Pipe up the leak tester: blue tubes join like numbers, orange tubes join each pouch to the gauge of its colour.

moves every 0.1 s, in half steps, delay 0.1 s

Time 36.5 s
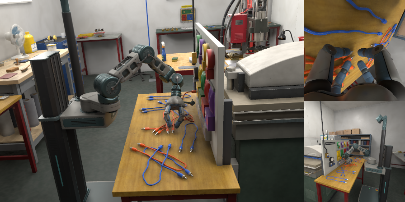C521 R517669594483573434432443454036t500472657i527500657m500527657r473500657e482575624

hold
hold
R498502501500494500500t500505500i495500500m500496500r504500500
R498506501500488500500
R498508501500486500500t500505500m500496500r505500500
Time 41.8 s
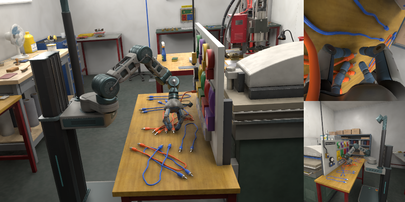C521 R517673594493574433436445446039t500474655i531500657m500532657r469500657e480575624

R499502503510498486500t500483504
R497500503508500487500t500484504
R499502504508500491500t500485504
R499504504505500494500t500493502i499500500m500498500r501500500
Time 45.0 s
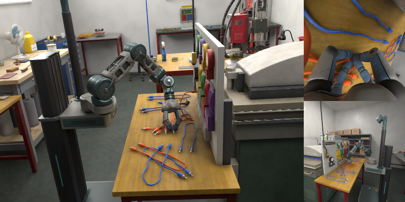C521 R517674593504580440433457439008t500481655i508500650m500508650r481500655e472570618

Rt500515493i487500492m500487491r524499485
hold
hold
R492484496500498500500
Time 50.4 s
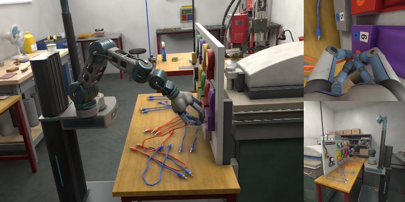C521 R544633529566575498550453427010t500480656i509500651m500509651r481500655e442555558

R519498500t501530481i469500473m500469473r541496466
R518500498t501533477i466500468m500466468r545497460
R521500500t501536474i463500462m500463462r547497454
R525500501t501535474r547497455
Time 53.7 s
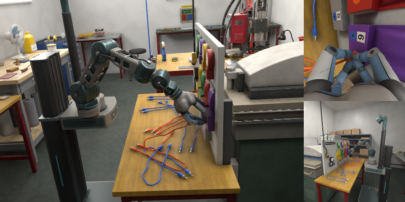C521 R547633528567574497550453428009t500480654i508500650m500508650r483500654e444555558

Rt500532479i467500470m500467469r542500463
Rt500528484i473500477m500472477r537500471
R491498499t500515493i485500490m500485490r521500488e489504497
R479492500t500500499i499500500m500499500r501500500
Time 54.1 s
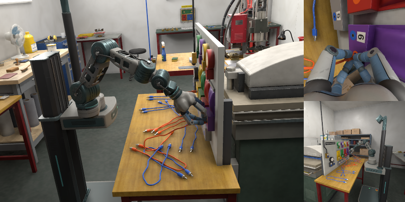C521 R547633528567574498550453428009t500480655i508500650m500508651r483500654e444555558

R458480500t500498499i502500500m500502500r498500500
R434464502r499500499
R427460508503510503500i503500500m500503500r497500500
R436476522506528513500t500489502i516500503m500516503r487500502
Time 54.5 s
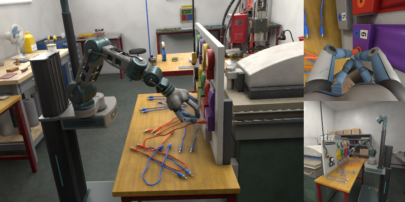C521 R537628528567574497549453427015t500478654i512500652m500512652r482500654e436553559

R447496533508546519500t500490503i519500505m500519505r486500503
R461514537508554519500t500490503i518500505m500518505
R471524534505556517500i511500503m500511503r493500502
R477530532503558516500i506500502m500506502r496500501
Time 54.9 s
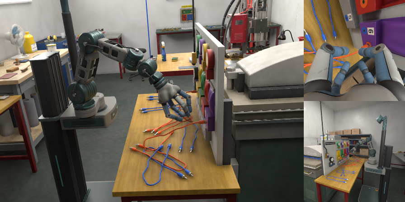C521 R526628534555582482528462412043t500467657i529500656m500529656r469500657e429546568

R477530534499560511500m500504501
R477532534496560508500t500499500i502500500
R479530534495560504500
R479530534492560502500i501500500m500501500
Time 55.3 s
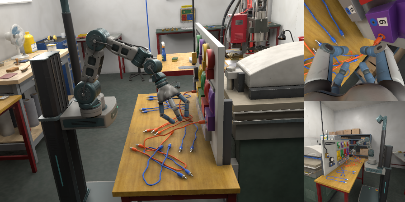C521 R521635540537585462492462408049t500466657i534500657m500534658r466500658e434545577

R479534534487560500500e564520543
R479536534484558497500
R478544532484556495500
R481556533483552493500
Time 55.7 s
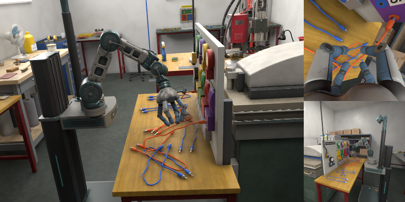C521 R515641546518580444454456423050t500465657i534500657m500534658r466500658e447548585

R485564526483540493500
R488566516487526493500
R494558508492516496500
R497544505
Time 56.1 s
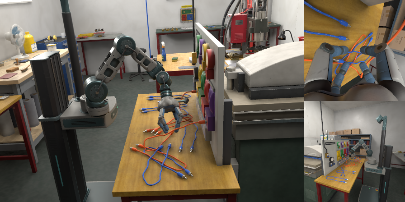C521 R512655551506574432434452442050t500465657i534500657m500535658r466500658e462556595

R499526503
hold
R500502500
hold
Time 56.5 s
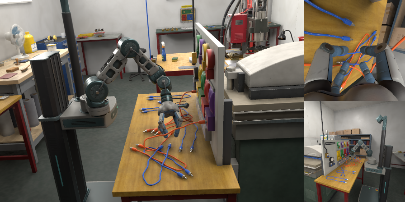C521 R512659551505573432433452444050t500465657i534500657m500535658r466500658e466560597

hold
R510500493504502501500t500503499i495500498m500494498r505500498
R522502483506502500500t500512496i481500493m500480493r520500493
R535506472511504501500t500505498i492500497m500491497r509500497
R542510468515504500500t500514495i479500491m500479491r521500491
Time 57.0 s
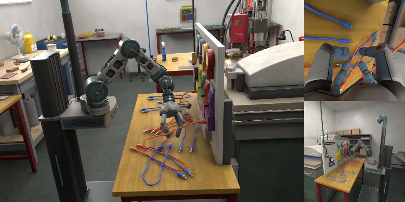C521 R515660549504575434433453443034t500472655i525500654m500525655r475500655e467560595

R539524471515504500500t500495503i509500504m500509504r490500504
R530540476511504501500
R517546488r485500506
R507544496
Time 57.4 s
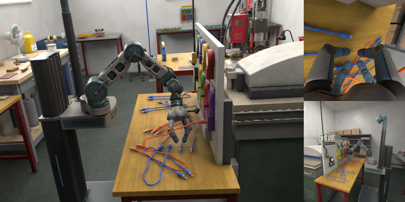C521 R522666543501581441431458441037t500470657i527500656m500527656r473500656e473564589

R500534500
R498524501
R501512502m500501500
R500504500
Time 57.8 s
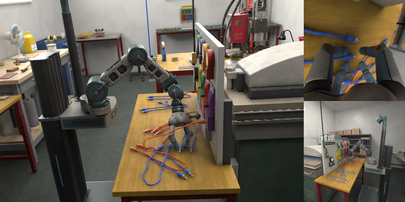C521 R523672543501581441431458441043t500469657i531500657m500531658r469500657e477569589

hold
hold
R498504501500502500500
R497504499500506500500t500505500i495500500m500494500r505500500
R497506499t500511500i488500500m500488500r511500500
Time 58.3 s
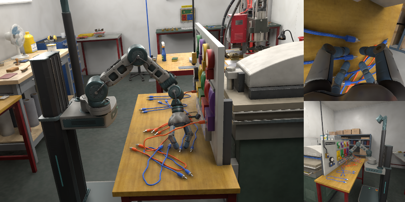C521 R523673543501581441430458442043t500469657i531500657m500531658r469500657e477569589

R499508498t500511500m500488500
R500508500t500512500i488500500m500487500r511500501
R500508500t500506497i490500495m500490495r509500496
Rt500521487i470500480m500469479r531500480
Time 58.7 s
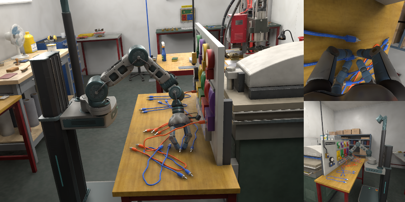C521 R522673543500581441429458443021t500479658i520500657m500520658r478500658e478570589

Rt500533473i457500459m500457458r547500457
Rt500537470i459500457m500459456r550500450
Rt500534472i462500461m500463460r549500451
Rt500531475i463500462m500463462r547500453
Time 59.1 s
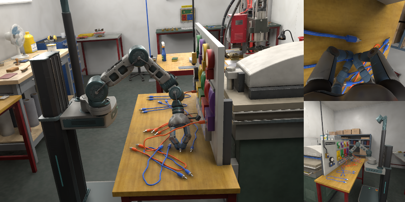C521 R522674543500581441429458443004t500485653i509500650m500507650r482500655e478570589

Rr546500455
hold
hold
hold
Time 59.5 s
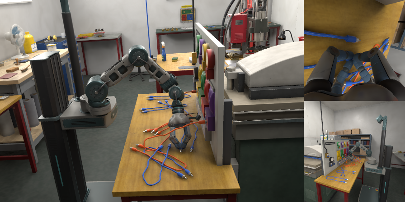C521 R522674543500581441429459443004t500484654i509500650m500507650r484500654e478570589

hold
R500504500
hold
R500502500
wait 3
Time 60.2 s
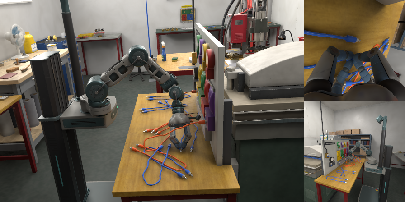C521 R522674543500581441429458443004t500484654i509500650m500507650r484500654e478570589

R500504500t500532476i463500463m500464463r546500456
R500506500t500524483i472500475m500472475r537500469
Rt500504496i496500496m500497496r513500491
Rt500487503i519500506m500520506r489500502
Rt500484504i522500507m500524507r484500504
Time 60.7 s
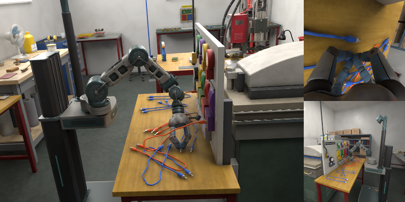C521 R522674543500581441429458443007t500483653i510500651m500509651r483500654e478570589

Rt500482505r482500504
R500504500504504499500t500486504r484500504
R500506500508508500500t500486504r485500504
R500506500514514498500t500486504r485500504
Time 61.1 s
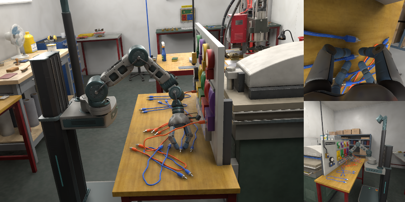C521 R522673543500581442428459444037t500474655i530500657m500530657r474500655e478570589

R500504500516520499500t500486504r485500504
R499504503518524498500t500487504r485500504
R501504502518524498500t500488503
R501506502515518500500t500490503e498508480
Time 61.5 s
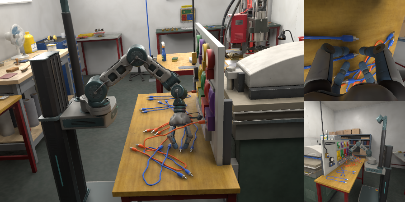C521 R522673543494587451420466450045t500468657i531500658m500531657r468500657e477568584

R500506500511514501500r490500503
Rt500502499i495500498m500494498r503500499
Rt500511496i487500495m500487495r514500495
Rt500516494i480500491m500480492r523500491
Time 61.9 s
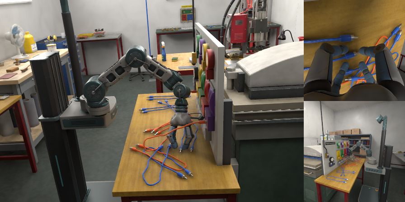C521 R521673543489591459415470456047t500465658i531500657m500531657r464500658e476569581

Ri484500493
Rt500495502i511500504m500510504r494500503
Rt500490504r486500506
Rt500489504r484500506
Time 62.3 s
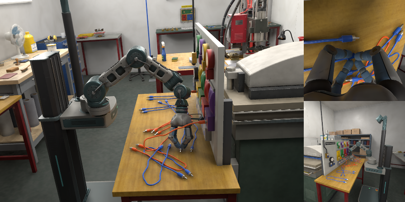C521 R522674543489591459415470456018t500478653i515500651m500515651r483500651e477569581

Rt500496501r493500502
Rt500497501m500503501r497500501
Rt500498501i501500500
Rm500501500r498500501
hold
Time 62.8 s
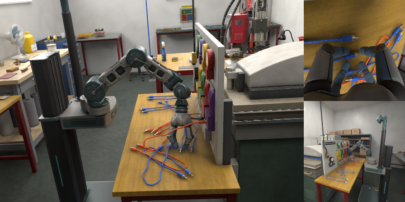C521 R522673543489591459415470456043t500469657i532500657m500531658r469500657e477569581

R500502500500496500500t500505498i489500496m500489496r509500497
R501502497500488500500t500521490i466500482m500466482r532500483
R501504497500482500500t500534479i450500464m500450463r549500464
R501502497500478500500t500532479i456500464m500456463r544500464
R501502497500478500500t500523486i475500482m500475481r528500479
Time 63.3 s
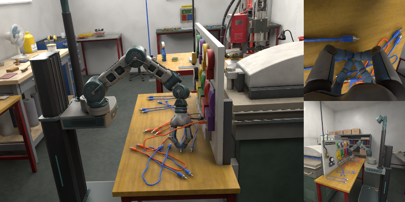C521 R522674543492591459419470450010t500480653i509500647m500509648r487500649e476568581

R499504496500480500500t500512495i482500489m500480488r518500489
R501502497500486500500t500484510i519500511m500519510r481500511
Rt500484509m500518509
R500500500500498500500i518500508
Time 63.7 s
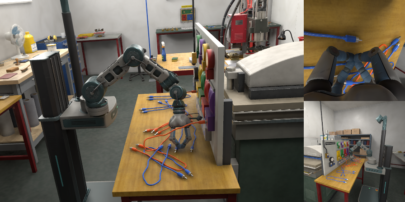C521 R522674542498591458426470439005t500487651i510500650m500511650r490500649e473567580

R498502501r484500506
Rr486500505
R500500500r488500504
Rt500498501r494500502
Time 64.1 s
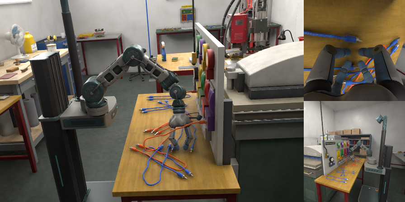C521 R522674542499591458427470438034t500474657i527500657m500527657r474500657e473567580

hold
Rr495500501
hold
hold
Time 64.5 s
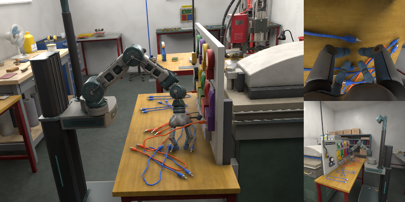C521 R523673542499591458427470438035t500473658i527500658m500527657r472500658e473567580

R498506501
hold
Rr496500502
R498506501t500499500
hold
Rr496500502
R498502501
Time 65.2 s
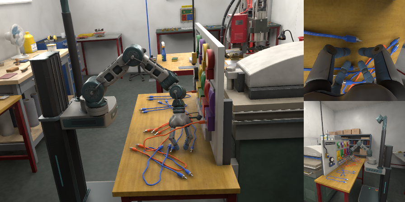C521 R522673542499591458427470438035t500473657i527500658m500527657r473500657e473567580

R497490505
R495478512500502500500
R493470525500508500500r499500500
R489474539500510500500r503500499
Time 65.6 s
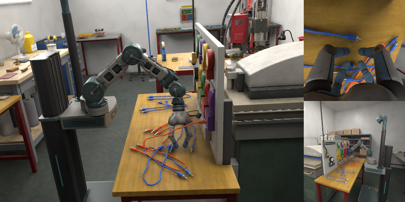C521 R522671544498591458426470439036t500472657i527500658m500527657r469500659e472565581

R488486548502512499500
R486500548502512499500r503500499
R488516541503512501500
R491528532501510502500
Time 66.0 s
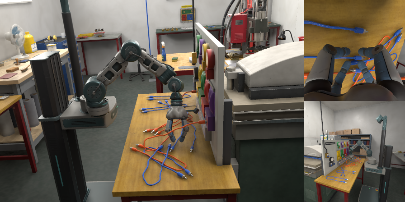C521 R519669554495591459421471445036t500472657i527500658m500527657r472500658e470562585

R495530518
R498524507
hold
hold
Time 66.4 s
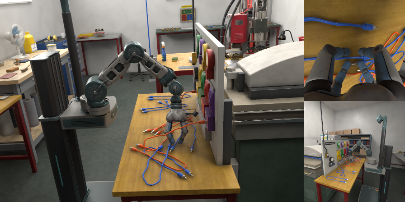C521 R518674557493591459420471448035t500473657i527500658m500527657r473500657e473565588

Rt500501500i497500500m500498500r502500500
Rt500504500i495500500m500495500r504500500
R499504498i495500500
R499504498t500504500i495500500m500495500r504500500
Rt500503501i495500500m500495500r504500501
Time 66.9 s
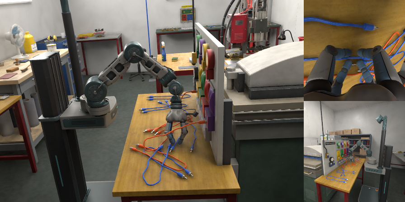C521 R518674557493591460420471448027t500477657i523500658m500523657r477500657e473565588

Rt500503501i495500500m500495500
Rt500503501i495500500m500495500r504500501
Rt500504500i495500500m500495500r505500500
Rt500505500i495500500m500495500r505500500
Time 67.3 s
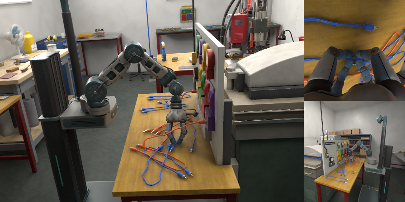C521 R518674557493591460420471448018t500481658i518500658m500518657r482500658e473565588

Rt500505500i495500500m500495500r505500500
Rt500505500i495500500m500495500r505500500
Rt500505500i495500500m500495500r506500500
Rt500506500i494500500m500495500r506500500
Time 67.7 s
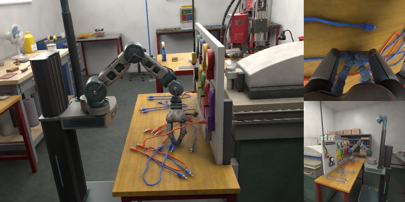C521 R518674557493591460420471448008t500485658i512500658m500512658r486500658e473565588

Rt500505499i494500500m500494500r507500499
Rt500502498i493500499m500493499r504500498
Ri491500499m500492499
Rt500502498i491500498m500491498
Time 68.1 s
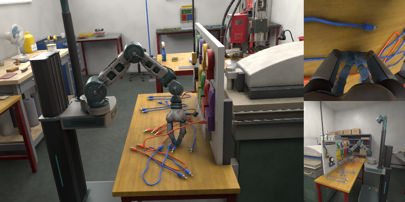C521 R518674557493591460420471448006t500486659i511500660m500511660r487500660e473565588

Rt500513494i481500489m500482489r519500490
Rt500523487i467500475m500468476r533500478
Rt500524486i465500473m500466473r535500476
Ri466500473m500466474r535500476
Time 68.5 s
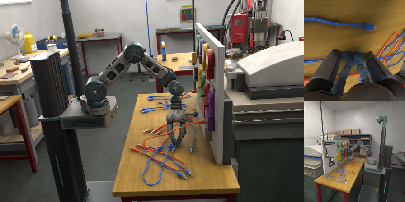C521 R518674557493591460420471448003t500487658i509500660m500509659r488500659e473565588

Rt500524485i465500473m500466474r535500475
R500502500i464500472m500465473r536500474
R500504500t500525484i463500471m500464472r537500473
R500504500t500526483i462500469m500463470r538500471
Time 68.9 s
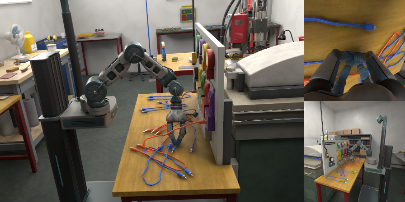C521 R518674557493591460420471448002t500488658i508500659m500509659r489500658e473565588

R500506500t500529480i459500464m500459465r542500466
Rt500532476i454500457m500455458r546500459
R500508500t500535473i451500450m500451451r550500452
Rt500538469i448500442m500448443r553500445
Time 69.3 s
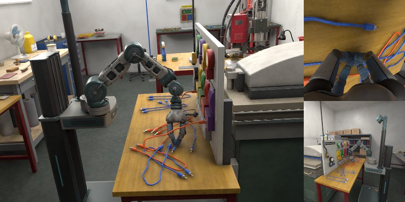C521 R518675557493591460420471448001t500488657i508500659m500508659r489500658e473565588

R501506510t500540465i447500436m500447437r554500439
R503506522
R506504538i447500436
R507504548t500539466
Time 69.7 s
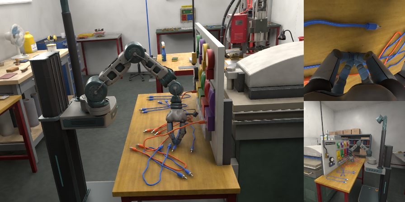C521 R518675561493591459419471448000t500489657i508500659m500508658r490500658e474565590

R508506546
R505506536m500447438
R503506524t500533473i453500449m500453450r547500452
R502504512t500510490i480500480m500480481r521500481
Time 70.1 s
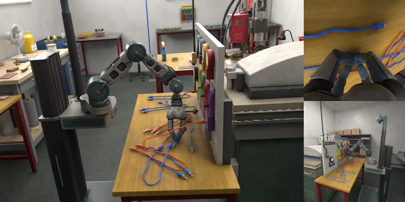C521 R519675568493591459419471448000t500489657i508500659m500508658r490500658e475565594

Rt500487499i514500497m500513497r489500498
R501500502t500481501i523500499m500523499r480500500
Rt500479503i526500501m500521502r477500502
R500496500t500481503i516500502r480500502
